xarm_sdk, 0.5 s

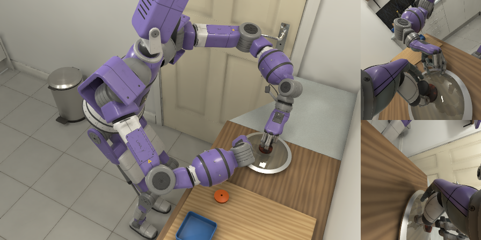R 479 59 32, 40 45 -80, -75 66 0, 25, tips 12 20 124, 14 76 125, 6 44 69, -10 41 61. L 532 116 86, 0 0 -100, 1 100 0, 49, tips 15 -15 124, 24 -79 126, 6 -79 126, -10 -40 66. Base. Camera 637 -804 1098, -33 61 -72, 88 47 0
right.set_servo_cartesian([479.3, 58.8, 31.6, -179.9, 37.1, -131.3])
right.set_gripper_position(222)
right.move_thumb(12.1, 19.5, 123.9)
right.move_index(13.7, 75.6, 124.5)
right.move_middle(6.1, 43.6, 69.2)
right.move_ring(-10.0, 41.2, 61.5)
left.set_servo_cartesian([531.7, 116.3, 85.8, 179.8, 0.1, 179.5])
left.set_gripper_position(435)
left.move_thumb(15.2, -14.7, 124.1)
left.move_index(23.8, -78.8, 125.7)
left.move_middle(6.0, -78.8, 125.5)
left.move_ring(-10.1, -39.9, 65.6)
base.move(0.0, 0.0, 0.0)

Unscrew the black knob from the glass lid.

right.set_servo_cartesian([482.4, 59.8, 19.7, -179.5, 36.4, -131.2])
right.set_gripper_position(225)
right.move_thumb(15.2, 19.4, 124.7)
right.move_index(15.0, 74.3, 125.0)
right.move_middle(6.1, 43.6, 71.5)
right.move_ring(-10.0, 40.2, 63.4)
left.set_servo_cartesian([533.3, 116.0, 84.2, 180.0, 0.1, 137.0])
left.set_gripper_position(434)
left.move_thumb(14.4, -14.8, 124.1)
left.move_index(23.9, -79.4, 125.7)
left.move_middle(6.0, -79.3, 125.5)
left.move_ring(-10.1, -40.0, 65.5)
base.move(0.0, 0.1, 0.0)
